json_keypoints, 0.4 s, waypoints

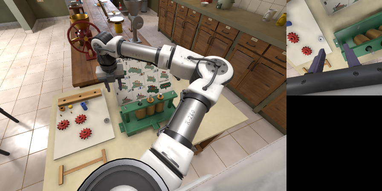R 689 -59 249, 0 0 -100, -19 -98 0, 46. Base. Head -22 49. Camera 243 -29 679, 61 -25 -75, -37 -93 0
{"arm": {"points": [688.9, -58.4, 369.4, 695.0, -26.6, 249.3, 682.3, -90.9, 249.5]}, "base": [0.0, 0.0, 0.000], "head": [-0.383, 0.849]}

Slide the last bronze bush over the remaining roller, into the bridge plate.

{"arm": {"points": [752.3, 68.1, 313.2, 765.1, 99.4, 193.4, 742.0, 38.1, 192.9]}, "base": [0.0, 0.2, 0.000]}
